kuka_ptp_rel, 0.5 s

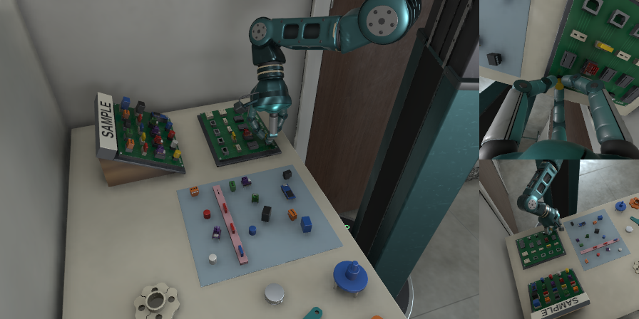R joints 30 -12 88 30 -103 48, 249 -35 805, 0 0 -100, 20 -98 0, 10, tips 0 -12 152, 12 7 152, -12 7 152. Torso joints 839. Base. Camera 274 686 1370, 5 -74 -67, -100 -6 0

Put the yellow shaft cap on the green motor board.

PTP_REL {A1 -0.01, A2 0.22, A3 -1.12, A4 -0.10, A5 0.79, A6 -0.46}
GRIP(0.0)
